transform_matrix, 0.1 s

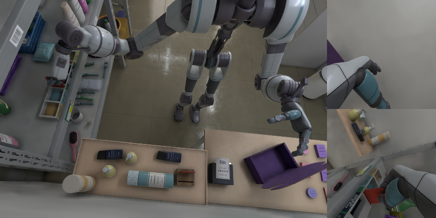R 313 -854 207, 5 -62 -78, 100 5 2, 0, tips 20 48 153, 29 67 154, 5 66 154. L 571 137 376, 61 -78 15, -79 -61 4, 119, tips 21 13 152, 30 -130 154, 6 -130 154. Base. Camera 760 -348 1045, -37 4 -93, -5 100 6
right matrix: -0.023 0.999 0.047 0.313 0.785 0.047 -0.618 -0.854 -0.619 0.023 -0.785 0.207; gripper: 0.000; thumb: 0.020 0.048 0.153; index: 0.029 0.067 0.154; middle: 0.005 0.066 0.154
left matrix: -0.060 -0.788 0.612 0.571 0.140 -0.614 -0.777 0.137 0.988 0.039 0.147 0.376; gripper: 0.119; thumb: 0.021 0.013 0.152; index: 0.030 -0.130 0.154; middle: 0.006 -0.130 0.154
base: 0.000 0.000 0.000

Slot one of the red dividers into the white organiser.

right matrix: -0.020 0.998 0.051 0.312 0.831 0.045 -0.555 -0.861 -0.556 0.031 -0.830 0.201; thumb: 0.022 0.072 0.143; index: 0.029 0.051 0.147; middle: 0.006 0.057 0.149
left matrix: -0.060 -0.788 0.612 0.571 0.140 -0.614 -0.777 0.137 0.988 0.039 0.147 0.377
